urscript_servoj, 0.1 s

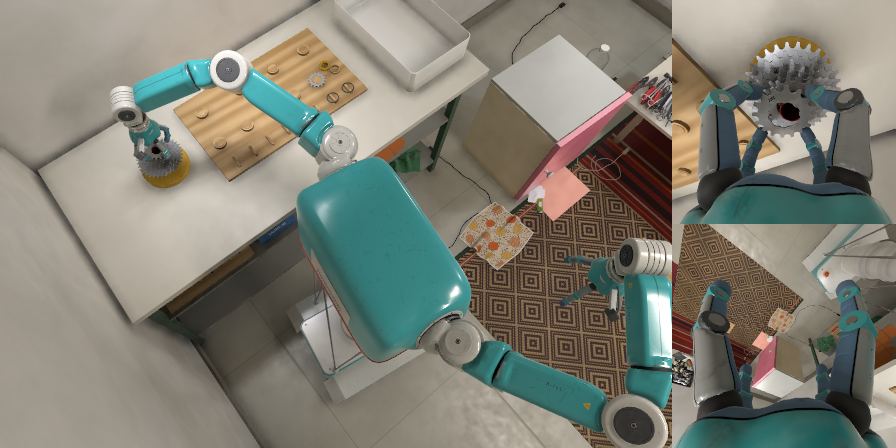R joints 113 84 -81 114 -60 98 145, 374 -304 283, 0 0 -100, 0 100 0, 126, tips 0 -73 123, 72 0 123, 0 72 123, -72 0 123. L joints 87 129 114 62 61 77 36, -356 635 121, 1 0 -100, -92 -39 0, 63, tips 0 38 123, 38 0 123, 0 -38 123, -38 0 123. Torso joints 386. Base. Camera -237 -268 1332, 17 33 -93, 87 -49 -1
servoj([1.9664, 1.4740, -1.4137, 1.9874, -1.0461, 1.7057, 2.5237]) # right
rq_move(0) # right
set_thumb([0.000, -0.073, 0.123]) # right
set_index([0.072, 0.000, 0.123]) # right
set_middle([0.000, 0.072, 0.123]) # right
set_ring([-0.072, 0.000, 0.123]) # right
servoj([1.5231, 2.2496, 1.9957, 1.0855, 1.0691, 1.3525, 0.6363]) # left
rq_move(127) # left
set_thumb([0.000, 0.038, 0.123]) # left
set_index([0.038, 0.000, 0.123]) # left
set_middle([0.000, -0.038, 0.123]) # left
set_ring([-0.038, 0.000, 0.123]) # left
set_torso([0.386])
set_base([0.000, 0.000, 0.0000])

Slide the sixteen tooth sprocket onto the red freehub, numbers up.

servoj([1.9689, 1.4742, -1.4124, 1.9867, -1.0450, 1.7078, 2.5244]) # right
servoj([1.5029, 2.3020, 2.0699, 1.0196, 1.0048, 1.3279, 0.6740]) # left
rq_move(157) # left
set_thumb([0.000, 0.037, 0.123]) # left
set_index([0.035, 0.000, 0.122]) # left
set_middle([0.000, -0.035, 0.122]) # left
set_ring([-0.035, 0.000, 0.122]) # left
set_torso([0.385])
set_base([0.000, 0.000, -0.0001])
